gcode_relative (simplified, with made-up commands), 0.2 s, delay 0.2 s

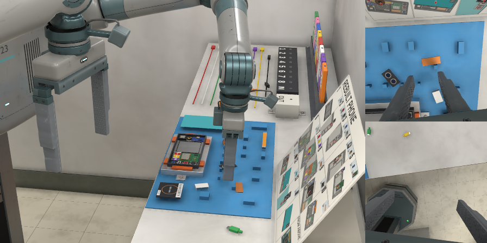R 523 -324 313, 0 0 -100, 0 -100 0, 128. L 615 131 43, -5 -1 -100, 37 -93 -1, 49. Base. Camera 1047 -1011 768, -39 81 -44, 90 43 -1

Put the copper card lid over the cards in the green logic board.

T2 G91 G1 X0.1 Y0.4 Z-3.1
